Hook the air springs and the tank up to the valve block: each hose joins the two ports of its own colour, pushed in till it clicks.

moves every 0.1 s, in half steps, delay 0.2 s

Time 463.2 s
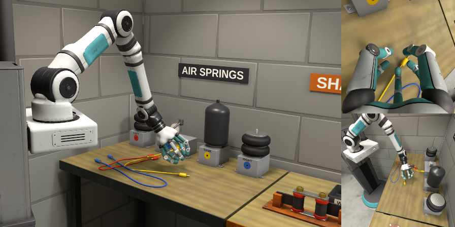C512 R517632636560579491458522412046t500469646i530491646m518525646r482525647l471490646e452492601

R502506478498514503500
R500502488499506502500
R501500494
R501498498500502500500
hold
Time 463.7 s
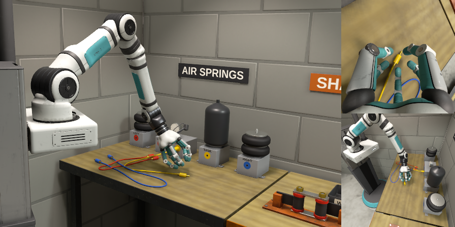C512 R518635630555581480443519420048t500468646i530490646m519526646r481526647l470490646e455495601

R499498497
hold
R499504495t500502500i498501500m499498500r501498500l502501500
R498522485t500504500i496501500m497496500r503496500l504502500
R497538477500502500500t500504500l504502500
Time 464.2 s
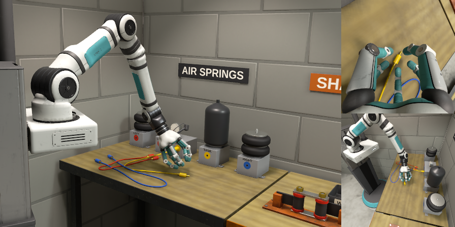C512 R518635630555581479443519420048t500468646i530490646m519526646r481526647l470490646e455495601

R499540483t500504500i496501500m497496500r503496500l504502500
R500530493t500504500i496502500m497496500r503496500l505501500
R497520498t500504500i496502500m497496500r503496500l505501500
R496514500t500504500i496502500m497496500r503496500l505501500
R496508500t500504500i495501500m497496500r503496500l505502500
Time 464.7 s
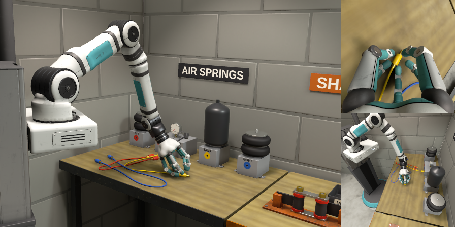C512 R518644627555581479442518421035t500474646i525492647m515520647r485520647l476492647e458501603

R497508498t500504500i495501500m497496500r502496500l503502500
R497508498t500504500i495501500m497496500r501496501l503503501
R497506498t500504500i495502500m497496500r497501501l497501501
R498506496t500504500i495502500m497496500
R498506496t500504500i500500499
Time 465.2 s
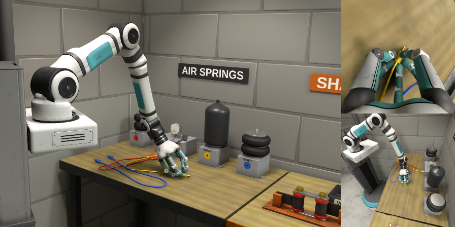C512 R517646627555581479442519421020t500480646i519494647m511515647r493515646l485492645e458503605

Rt500501499i497501498m498498498r498498500l500503500
Rt500503498i492503496m496495496r501494498l504504498
R498502496500500500500t500503498i491503496m496495496r501493498l505505498
R498496496
R499482497
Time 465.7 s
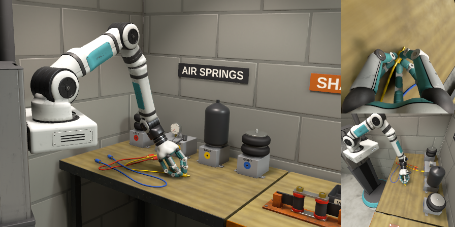C512 R517646627555581479442519421013t500485645i518494647m508510645r493514645l485492645e457503605

R499466497
R499450497t500501499i496502498m498497498r502494497l505505497
R498452496
R499470497
hold
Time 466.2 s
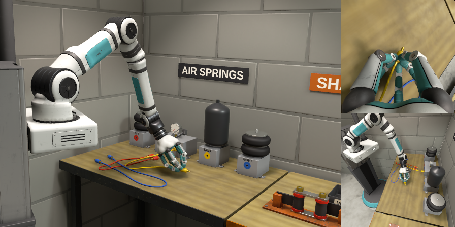C512 R517638627555581479442519421011t500487644i511496644m507509644r493514645l486493645e456498603

hold
hold
R507490504501488498500
R515482509503474495500
R522476513506462494500
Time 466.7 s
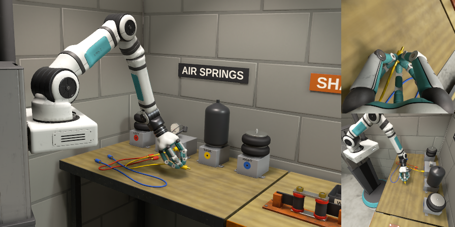C512 R517636627555581479443519420010t500487644i511496644m507509644r493514645l486493645e455495601

R525474517506456494500
R525474520504456493500m497497498r502493497l506505497
R525476520504458493500m498497498r502494497l505504497
R524480519503458495500
R524488519502460497500
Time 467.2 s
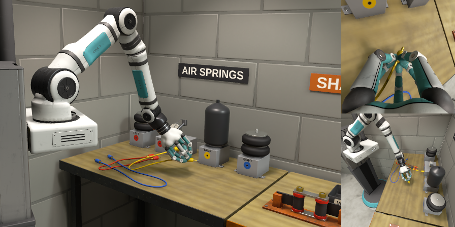C512 R524630633563578505477524406010t500487644i511496644m507509644r493513645l486492645e456490596

R524498519502462497500
R524504519502462497500
R521508520499462497500t500501499i496501498m497496497r502493496l506505496
R521512520499464497500t500502499i495502497m496495497r503492496l507506496
R523512521499464497500t500503498i494502496m496494496r504491495l508506495
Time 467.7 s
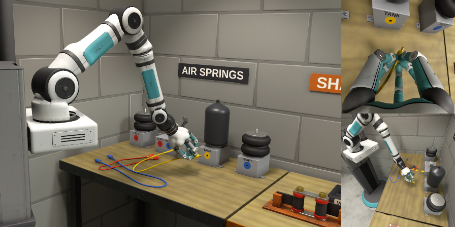C512 R530629640559575529513526404010t500487644i511496644m507509644r493513645l486492645e461489591

R521512520499464497500
R520510521499466497500
R517512518498466496500t500502499i495502497
R516510517498468496500t500500501i498501500m498498499r500495498l504506498
R515510514499474497500
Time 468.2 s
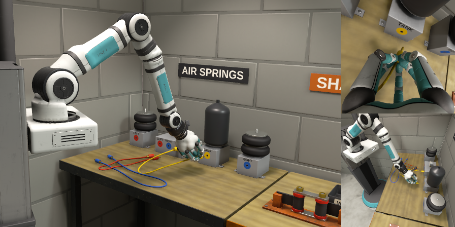C512 R536633647549575545544523413008t500488643i510496643m506508644r494512645l487492645e469495589

R512506512499480497500i498501499l504506497
R508504507498484499500r501495497
R506500509l505505497
R508498510
R506498509
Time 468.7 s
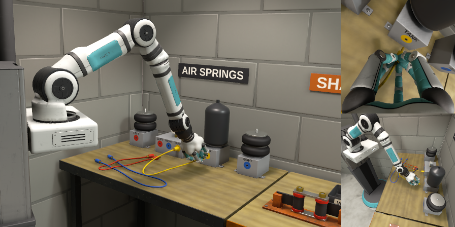C512 R539635651540575553561521424010t500487644i511496644m506509644r493513645l486492645e473500587

R504498505
hold
hold
hold
R502496504504494498500
R504496509506490494500
